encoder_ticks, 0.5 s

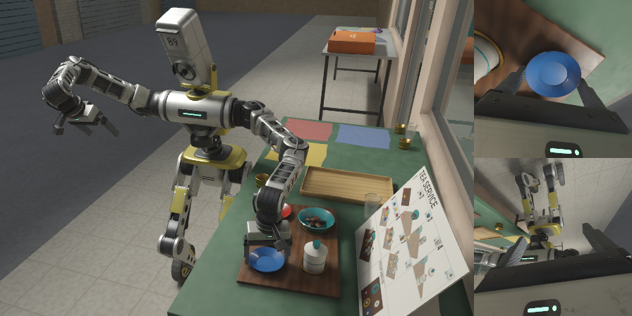R joints -46 142 52 82 153 -112 40, 369 -217 265, -57 17 -81, -10 -98 -14, 110. L joints 84 44 -80 50 -95 96 26, 547 402 38, -9 -3 -100, 35 -94 0, 98. Torso joints 290. Base. Camera 1329 563 755, -85 -27 -45, -30 95 0
1530,3668,2642,2975,3790,773,2508,110,2999,2551,1137,2618,970,3139,2343,98,290,0,0,2048

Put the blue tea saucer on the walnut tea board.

1529,3669,2642,2975,3790,773,2508,110,2992,2548,1137,2610,969,3132,2339,95,290,0,0,2048
